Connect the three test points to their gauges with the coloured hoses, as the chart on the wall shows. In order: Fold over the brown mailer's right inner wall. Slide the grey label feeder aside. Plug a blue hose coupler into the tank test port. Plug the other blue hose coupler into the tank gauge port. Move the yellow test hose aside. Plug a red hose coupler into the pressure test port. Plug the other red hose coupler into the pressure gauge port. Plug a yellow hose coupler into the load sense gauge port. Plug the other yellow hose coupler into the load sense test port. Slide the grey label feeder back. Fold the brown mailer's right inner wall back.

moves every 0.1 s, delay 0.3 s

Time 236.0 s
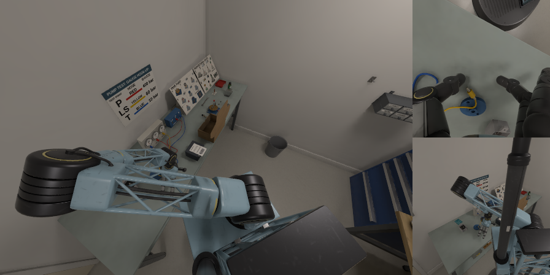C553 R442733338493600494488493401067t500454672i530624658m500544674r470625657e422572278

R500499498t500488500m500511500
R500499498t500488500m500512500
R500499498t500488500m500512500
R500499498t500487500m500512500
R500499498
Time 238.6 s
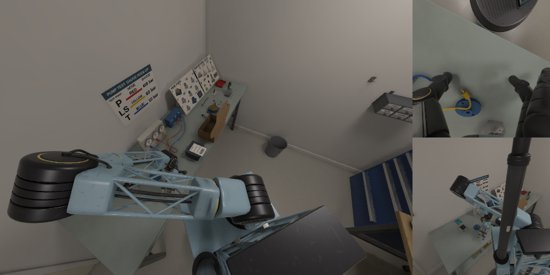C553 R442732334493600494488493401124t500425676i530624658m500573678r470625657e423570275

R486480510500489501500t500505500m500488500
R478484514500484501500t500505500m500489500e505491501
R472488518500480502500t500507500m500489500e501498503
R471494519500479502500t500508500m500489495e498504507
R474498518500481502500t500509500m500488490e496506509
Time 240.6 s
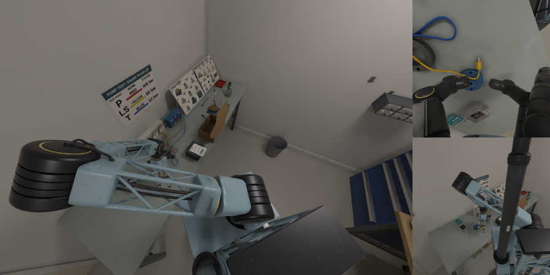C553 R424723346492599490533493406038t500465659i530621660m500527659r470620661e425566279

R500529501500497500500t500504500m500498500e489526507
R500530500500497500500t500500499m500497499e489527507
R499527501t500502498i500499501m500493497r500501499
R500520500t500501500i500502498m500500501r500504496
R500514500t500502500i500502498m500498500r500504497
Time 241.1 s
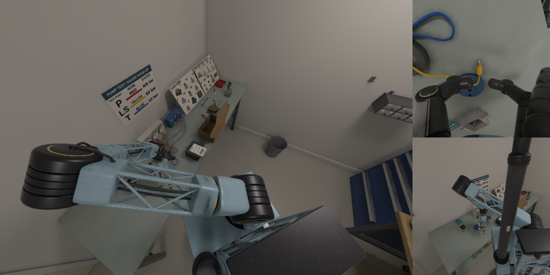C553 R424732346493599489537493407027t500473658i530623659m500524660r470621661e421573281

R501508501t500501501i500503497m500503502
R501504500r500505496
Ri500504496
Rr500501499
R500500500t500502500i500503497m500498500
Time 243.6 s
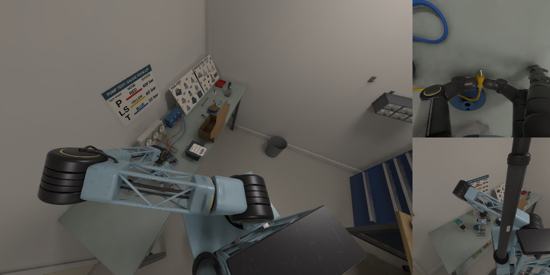C553 R424742346493599489538493408008t500481657i530606671m500513659r470607671e418581284

R509485503496493493500i500497501
R515489505493488490500i500495502
R520494507492483488500i500495502r500497501
R523498507492478490500i500495502e494517506
R524499506493476493500r500497501e496512507
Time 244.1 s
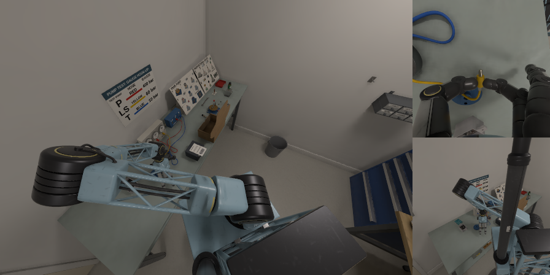C553 R427734347501599485545486412008t500481657i530600674m500513659r470601674e419577283

R525500506494476497500r500496501e499504510
R524500506496475500500
R524500506498475504500
R523499505500476507500
R522500506501479509500
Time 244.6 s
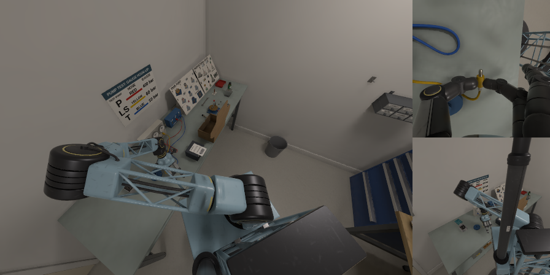C553 R439733350521595478574470440008t500481657i530595676m500513659r470595676e418582287

R520502508501482509500e511482524
R516507512501486507500e508491526
R511510515501491505500
R508513516
R505513515500499501500
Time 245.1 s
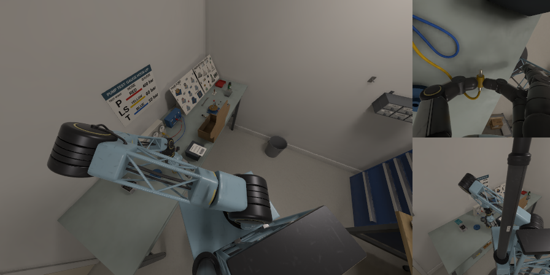C553 R450734354515598485595482474008t500481657i530595676m500513659r470594676e423573298

R503511512
R502508510
R502505506
R501503503
R500501501
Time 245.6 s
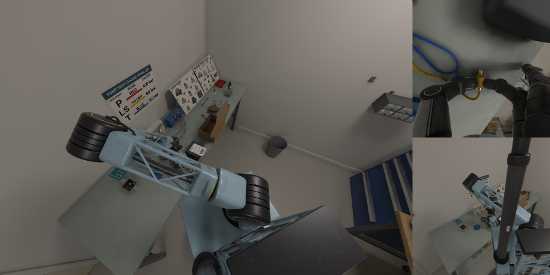C553 R454740361512598486597485480008t500481657i530595676m500513659r470594676e424576309

hold
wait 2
Rt500504498m500494498
Rt500499500m500499500
Rm500501500
Rt500499500
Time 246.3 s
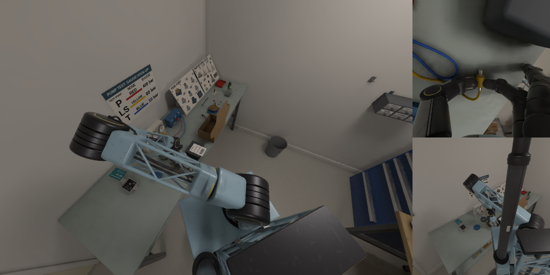C553 R454742363512598487597485479008t500481657i530595676m500513659r470594676e424578311

Rt500499500m500501499
Rt500498500i500502499m500501499r500502499
Rt500494500i500504498m500506500r500504498
Rt500492500i500515492m500510500r500516492
Rt500492500i500517491m500510500r500520489
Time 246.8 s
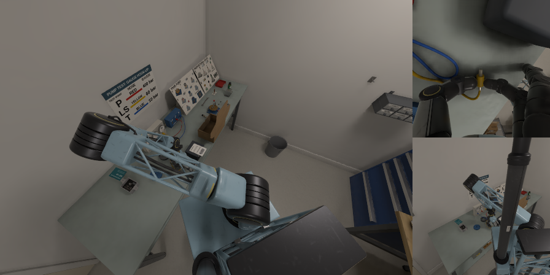C553 R454742363512598487597485479011t500480658i530595676m500514660r470594676e424578311

Rt500496500i500516490m500507500r500516490
Ri500514490r500514490
Ri500512491r500510492
Rr500507494
Ri500504496r500504497
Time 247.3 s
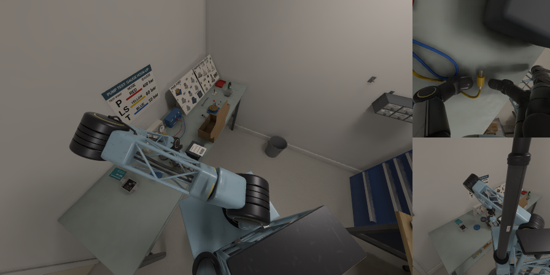C553 R454742363512598487597485479029t500472657i530612667m500525659r470613666e424578311

hold
Ri500501499
Ri500503497
Ri500503497
Ri500505496
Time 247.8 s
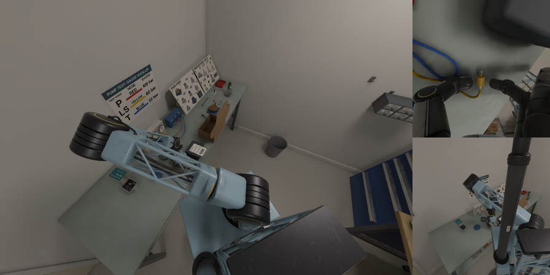C553 R454742363512598487597485479031t500471658i530621660m500526660r470625657e424578311

R500498500
R500495500i500505496
R500490500502499500500
R500486499504499499500
R500484497508499498500t500498500m500502500
R500485496513498497500e497488460
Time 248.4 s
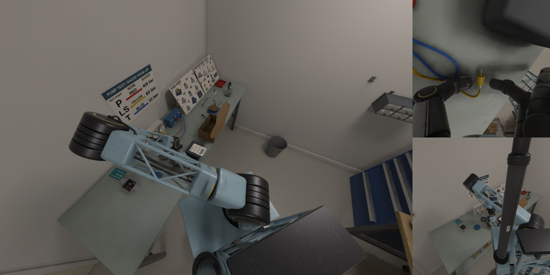C553 R454741362512598487597485479031t500471658i530623658m500526660r470625657e424577311

R499488495518497496500e494492448
R498492494523497495500e493498440
R498494493526497495500e494503437
R499494491527496495500e495508436
R500493490525496495500e496515434
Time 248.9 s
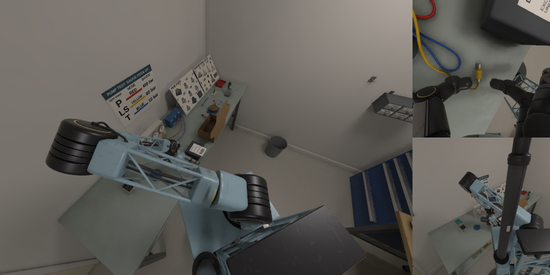C553 R454734362516599505597486480034t500470658i530625657m500528660r470625657e423570295

R500491490522497495500e497520433
R499490490519498496500e500520438
R498487488518498497500e505510453
R498485485517498497500e508499466
R497487484514498498500e508496475
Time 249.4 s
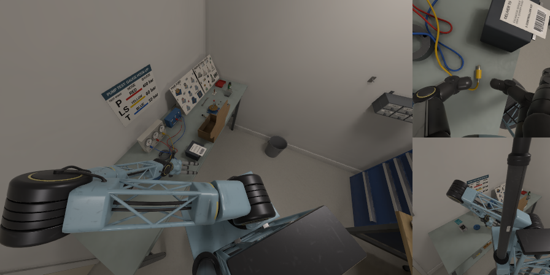C553 R453729359521586547597487480035t500470658i530625657m500528660r470625657e421575263

R499493487509499499500e505500483
R499500492505500500500
R500504497
R501505499
R500503500
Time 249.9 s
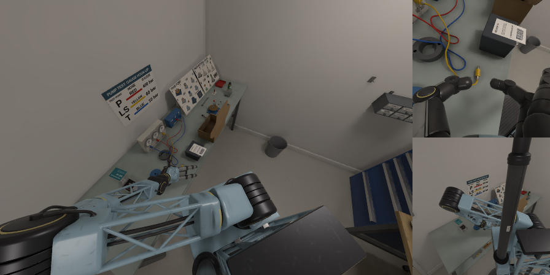C553 R452723352522570567597488480035t500470658i530625657m500528660r470625657e425576245

hold
hold
hold
R501504502t500505500m500497500
R501509505m500495500
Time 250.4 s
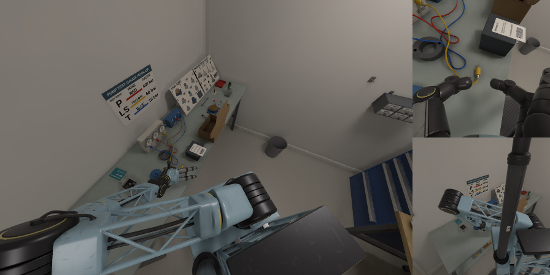C553 R452724351523569569597489479035t500470658i530625657m500528660r470625657e424578244

R502516510t500501500m500500501
R502522513500499500500t500503499i500498502m500496498r500498502
R503525513t500499500i500499500m500499500r500500499e493552480
R502523511m500498500e491529507
R502521508500500500500t500504498i500498502m500492497r500498502e489507527
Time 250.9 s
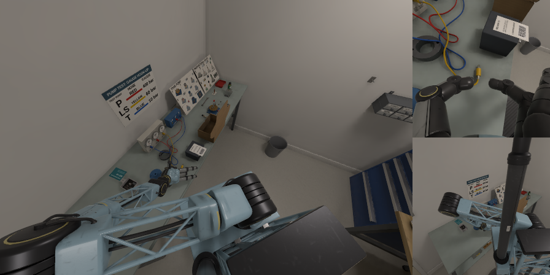C553 R452728353523569569597489479028t500473658i530625657m500525660r470625657e422585242

R500518504t500501500i500504497m500499500r500503497e491502525
R499513500t500503499i500504496m500497499r500504497
R500509500t500500501i500504496m500504502r500505496
R500506500i500504496
R500505500t500499502r500501499
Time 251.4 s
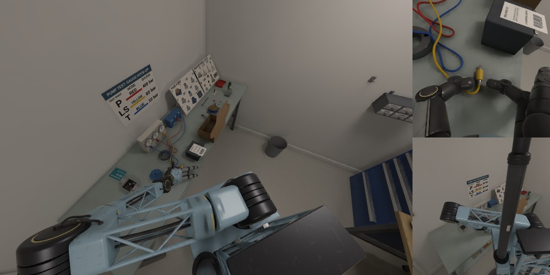C553 R453740358522569569597489480021t500475657i530621661m500519658r470621661e418600244

Rr500501499
Rt500501502i500504497m500499501r500501499
Rt500504501m500495500
Rt500504501m500495500
Rm500495500
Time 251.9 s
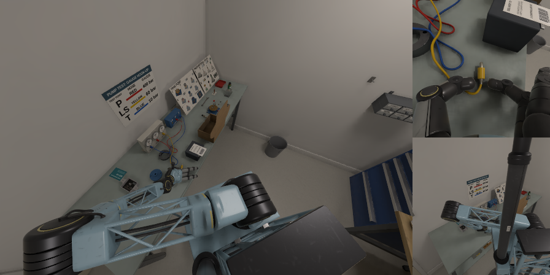C553 R452742359522569569597490480023t500477657i530621660m500523660r470623658e416600248

Rt500503501m500495500
Rt500498500m500495500
Rt500498500m500495500
Rm500495500
Rt500499501m500495500
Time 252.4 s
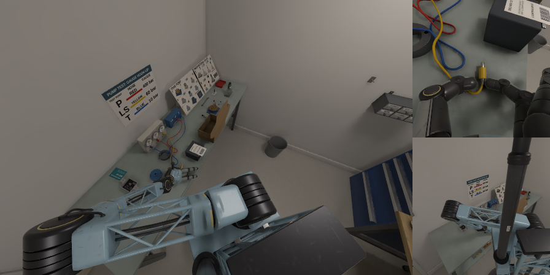C553 R452742359521569569597491479014t500479658i530625657m500517660r470623659e417599249

Rm500495500
Rm500495500
Rm500495500
Rt500501501m500499499
Rt500505500i500498502m500495497r500500499
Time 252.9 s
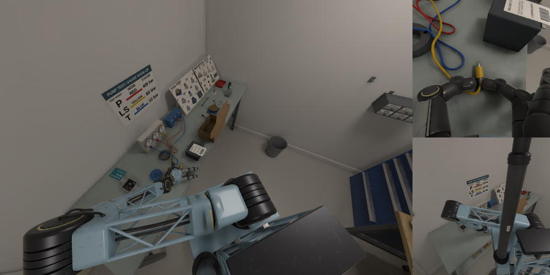C553 R452742359521569569597490479009t500478657i530625657m500510660r470623659e416600249

Ri500495504r500499501
Rt500505499m500495497r500499501
Rt500505499i500496503m500494497r500499500
Rt500505499i500494505r500498501
Rt500504499m500496498
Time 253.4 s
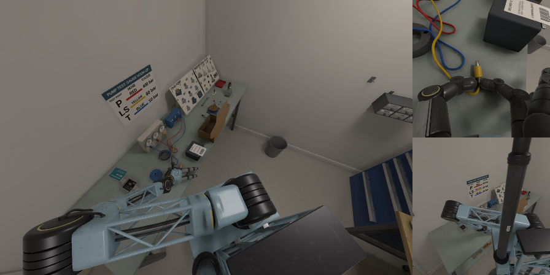C553 R452742359521569569597490479004t500479657i530623659m500506660r470620661e417600248

R500500500500500500500i500496503r500496503
hold
Rt500504499
hold
hold
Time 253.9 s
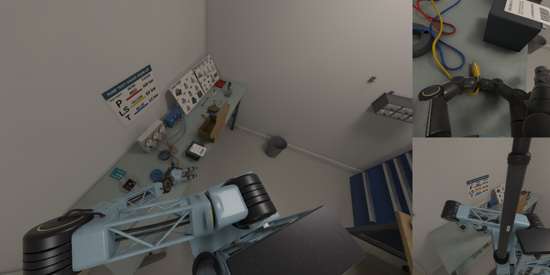C553 R452742359521569569597491479001t500480657i530615665m500505659r470618663e417599249

R500500500500500500500
hold
hold
hold
Rt500504499i500501499r500499501
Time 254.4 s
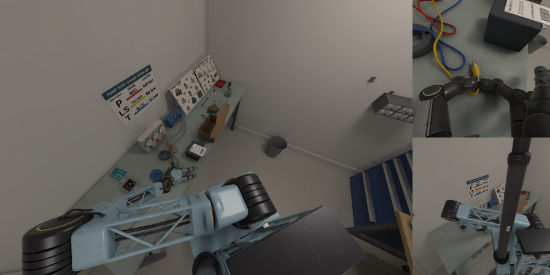C553 R451742359521569569597491479001t500481657i530614665m500505660r470616664e417599248

Rt500501500i500503498m500501499r500501499
Rt500497500i500507494m500510500r500505496
Rt500493501i500509493m500517500r500505496
Ri500507494m500516501r500507494
Rt500493501
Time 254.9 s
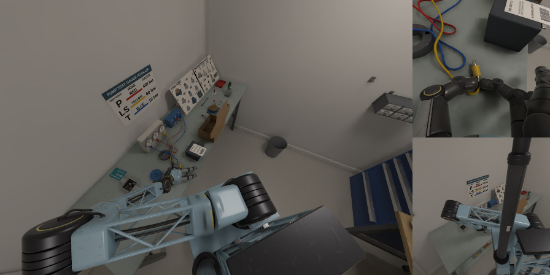C553 R451742359521569569597491479001t500482657i530616664m500506659r470617663e417599248

Rt500494500
Rm500501500
hold
hold
R501500501t500497501m500501500
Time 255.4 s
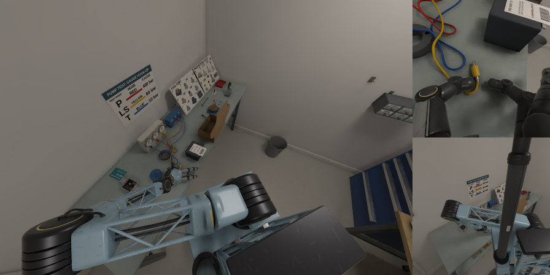C553 R451742359521569569597491479025t500474657i530624657m500523660r470624657e417599249

R503499500500500498500t500493501m500505500
R504497500500499497500t500492501
R503489498t500493501e502488500
R502481497e504472510
R501475494t500501500e507465503
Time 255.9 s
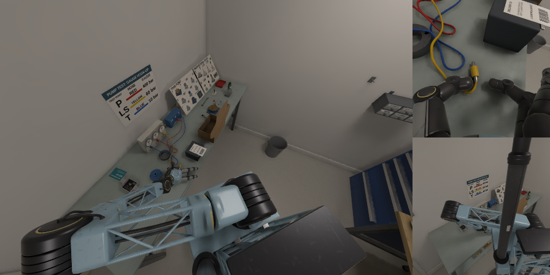C553 R452742358522569569597490479032t500470657i530624657m500526660r470625657e417599247

R499473489t500503500e510464498
R498474487t500504500e511464499
R498479488e511468503
R499485491e508476504
R499491494e505485504
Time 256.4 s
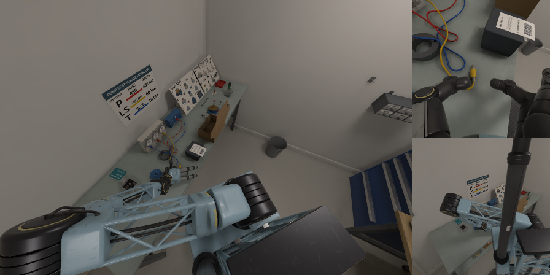C553 R452730355522569569597489480037t500467658i530624657m500528660r470625657e420587248

R499496498e502493503
Re500498502
hold
hold
hold
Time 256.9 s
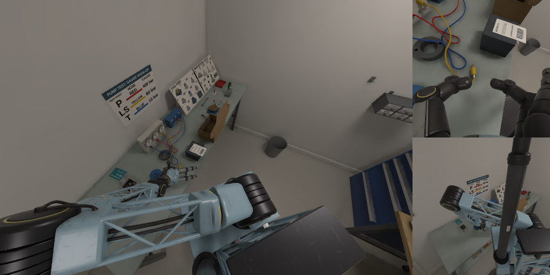C553 R451724351522569569597489480035t500469658i530624657m500528660r470625657e424576248

R500504503500499500500t500503500m500496500
R499508505500497500500t500504500m500495500
R499512508500495500500t500504500
R498514509500494500500t500499500m500499500
R499516511500494500500t500502499i500498502m500495498r500497503
R498520513500493500500t500500499i500501500m500499500r500500501
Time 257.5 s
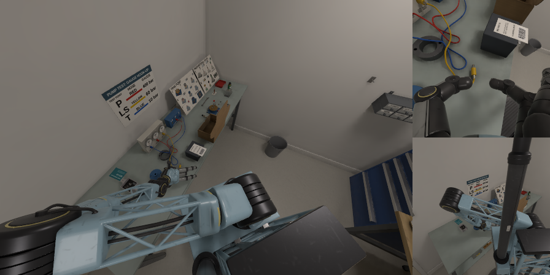C553 R451726352521569570598489482031t500471658i530624657m500525660r470625657e423580246

R498523513500493500500m500499500
R498522508500495501500t500502500m500502501r500501499
R499518504500497501500
R499513501m500501500r500502498
R500509500
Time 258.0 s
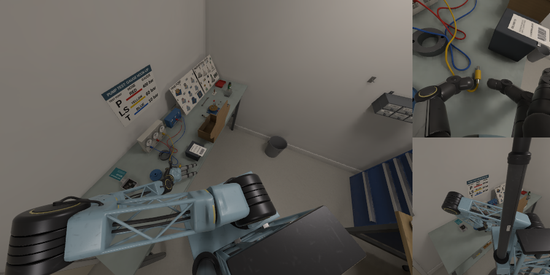C553 R450736358513568572599488493026t500473657i530625657m500522660r470625657e418589255

R501506500
R501504500499500500500r500502498
Rr500502498
Rt500501501i500501499m500498500
Rt500504501m500495500r500501499
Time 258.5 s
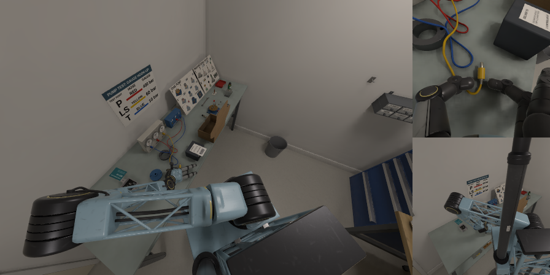C553 R449742360511568572599489496025t500475657i530624658m500523660r470623658e415593262

hold
Rt500500501m500495500
Rt500499500m500495500
Rm500495500
Rm500495500
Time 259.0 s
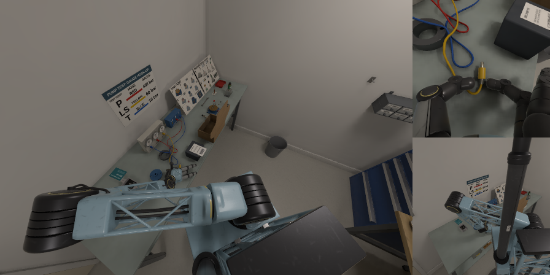C553 R449742360510569572599489496020t500476658i530623659m500519660r470624658e415592263

Rm500495500
Rm500495500
Rm500495500
Rm500495500
Rm500495500
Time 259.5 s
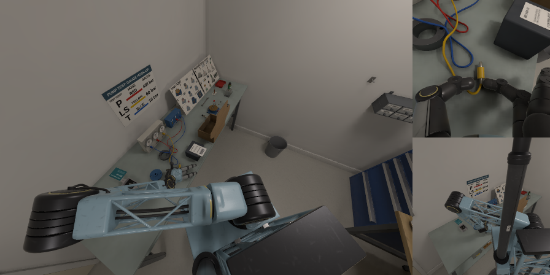C553 R449742360511569571599489496014t500475657i530623659m500512660r470624658e415592263

Rm500495500
Rt500504500m500497498
Rt500509498i500499501m500492494r500498502
Rt500513496i500495504m500486490r500494505
Rt500515494i500492507m500482488r500491508
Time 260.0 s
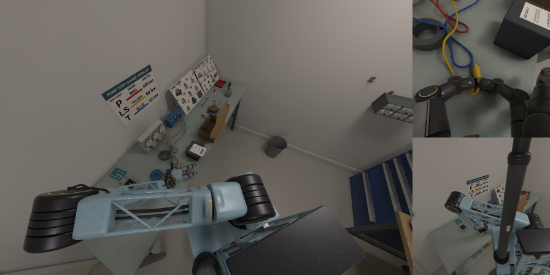C553 R449742360511569571599489496007t500475657i530623659m500506661r470624658e415593263

Ri500491507
R501503500t500514494i500492506r500492506
Ri500492506m500483489r500492507
Ri500493505m500485491
R500500500500500500500t500514494i500496503
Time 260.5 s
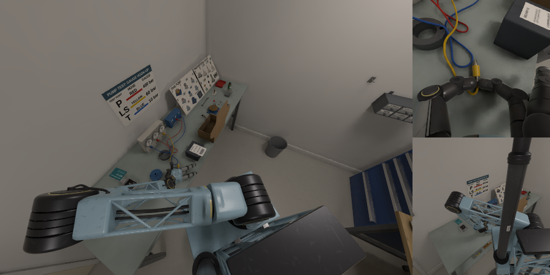C553 R449742360511569571599489496001t500478658i530616665m500503659r470623659e415593263

Ri500499500m500484490
Rt500514493r500491507
Rt500514492i500501499
hold
R500500500500500500500
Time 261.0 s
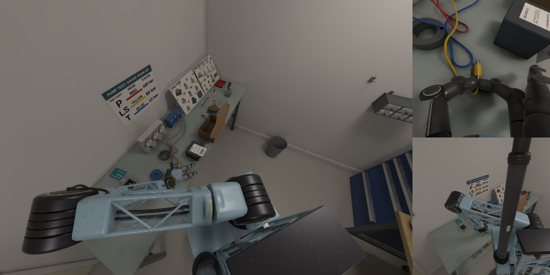C553 R449742359511569571599489496000t500481658i530607671m500501659r470621660e415592262

hold
hold
Rr500492506
R500500500500500500500
hold
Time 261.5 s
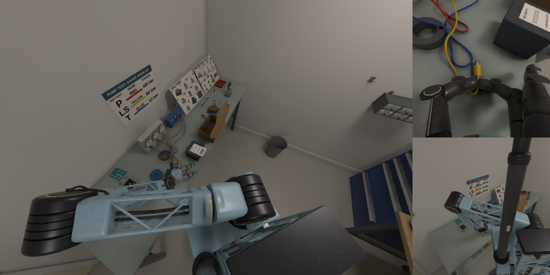C553 R449742359512570571599488496000t500481659i530603673m500501659r470620661e416592262

Rr500492506
hold
Ri500506496r500495504
Rt500511494i500510493m500490492r500496503
Rt500502498i500517488m500505498r500501499
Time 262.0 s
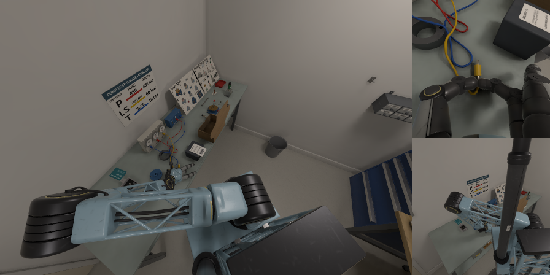C553 R449742359512570571599487496000t500481659i530603673m500501659r470618663e416592261

Rt500495499i500514490m500519501r500506495
Rt500493500i500517486m500521502r500506494
Rt500492500i500510492m500518502r500505495
Rt500493501i500505496m500508501r500502498
Ri500503497m500502500r500503497
